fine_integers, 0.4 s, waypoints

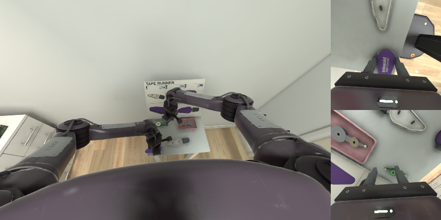R 482 -75 58, 0 0 -100, -62 78 0, 50. L 310 33 14, 0 0 -100, -100 -8 0, 52. Base. Head -6 57. Camera 126 -7 789, 53 -5 -84, -10 -99 0
48185,-7461,5780,10331,-29660,30,5019,31003,3294,1424,23135,-21251,27,5162,0,0,0,-1008,10004

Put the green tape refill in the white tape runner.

49064,-1941,5525,19699,-24488,-60,5019,30999,3305,1430,23133,-21252,24,3844,-1,-1,1,-999,10004
